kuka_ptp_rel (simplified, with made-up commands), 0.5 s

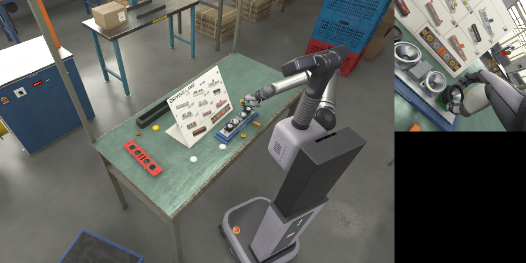R joints 120 48 43 121 -126 -38 71, 485 -95 882, 1 1 -100, 94 35 1, 38, tips 12 13 104, 20 63 105, 5 64 105, -8 37 46. Torso joints 745. Base. Camera -415 685 1915, 61 -30 -74, -43 -90 1

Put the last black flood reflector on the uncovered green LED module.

PTP_REL {A1 -1.68, A2 -0.22, A3 0.21, A4 -0.40, A5 -1.93, A6 -0.42, A7 2.24}
GRIP(23.5)
SET_thumb({thumb_x 2.0, thumb_y 0.1, thumb_z 0.0})
